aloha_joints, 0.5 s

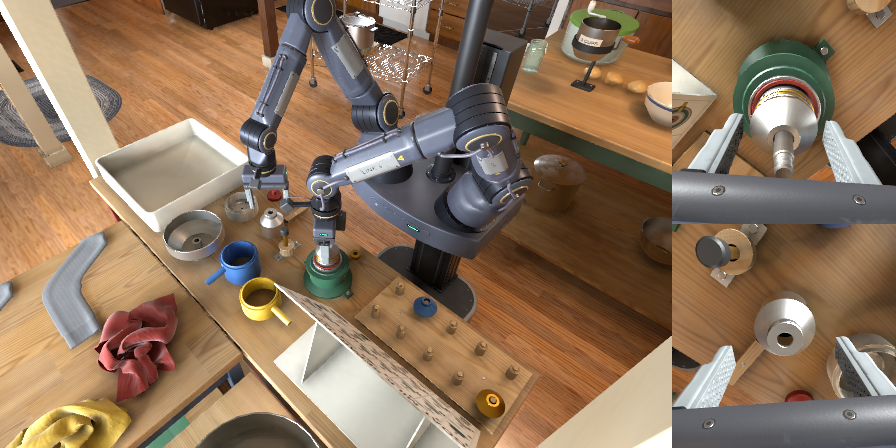R joints -5 26 -12 109 -21 45 -36, 429 -260 891, 0 0 -100, 71 -71 0, 86. L joints -21 46 15 94 -33 58 5, 440 -19 911, 0 0 -100, -77 -64 0, 68. Torso joints 494. Base. Camera 883 454 1670, -49 -49 -72, -70 71 0
[-0.375, 0.794, 0.268, 1.633, -0.574, 1.019, 0.087, 0.62, -0.081, 0.453, -0.203, 1.903, -0.373, 0.789, -0.622, 0.78, 0.494, 0.000, 0.000, 0.000]

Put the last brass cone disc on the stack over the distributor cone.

[-0.217, 0.579, 0.266, 1.817, -0.553, 1.000, -0.062, 0.67, -0.081, 0.454, -0.203, 1.902, -0.373, 0.789, -0.623, 0.78, 0.494, 0.000, 0.000, 0.000]
